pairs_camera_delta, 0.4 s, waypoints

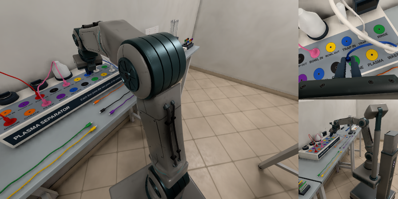R -317 -150 609, -40 32 86, 78 -37 50, 12. Base. Camera 451, 0 -73 -69

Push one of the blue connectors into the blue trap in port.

position x=-48 y=-26 z=+44 rotation rx=+6.2 ry=-3.0 rz=-1.6 grip=-11 | base forward=+0 left=+0 turn_left=+0.0
